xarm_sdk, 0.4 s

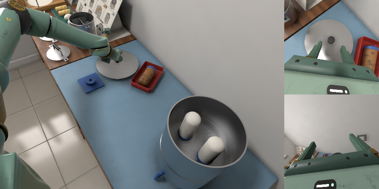R 464 -93 675, 73 68 -7, 66 -73 -19, 110. L 412 699 83, 38 49 -78, 78 -62 -1, 60. Base. Camera 269 -25 737, 24 56 -79, 95 -32 6
right.set_servo_cartesian([463.7, -92.8, 675.4, -110.2, -78.0, -27.2])
right.set_gripper_position(850)
left.set_servo_cartesian([412.3, 698.7, 83.0, -179.2, -38.3, 51.0])
left.set_gripper_position(467)
base.move(0.0, 0.0, 0.0)

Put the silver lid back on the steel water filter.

right.set_servo_cartesian([464.2, -92.9, 675.3, -110.2, -78.0, -27.2])
left.set_servo_cartesian([429.9, 724.1, 43.0, -179.2, -38.3, 51.4])
base.move(0.0, 0.1, 0.0)
